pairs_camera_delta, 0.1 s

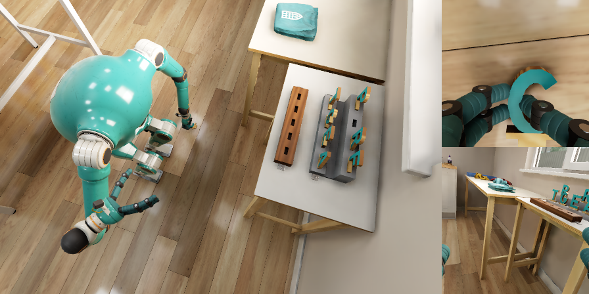R -263 127 779, 70 -63 33, 71 54 -46, 126, tips 0 -75 146, 12 74 147, -12 74 147. L -247 -162 1819, 1 38 93, 45 -83 33, 6, tips 0 12 145, 12 -12 146, -12 -11 147. Base. Camera 1647, 0 -38 -92

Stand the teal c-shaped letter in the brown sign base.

L: position x=+0 y=-4 z=-10 rotation rx=+0.0 ry=+0.0 rz=+0.1 grip=-6 thumb thumb_x=+0 thumb_y=-17 thumb_z=-8 index index_x=+0 index_y=+13 index_z=-5 middle middle_x=+0 middle_y=+14 middle_z=-6 | base forward=+0 left=+0 turn_left=+0.0
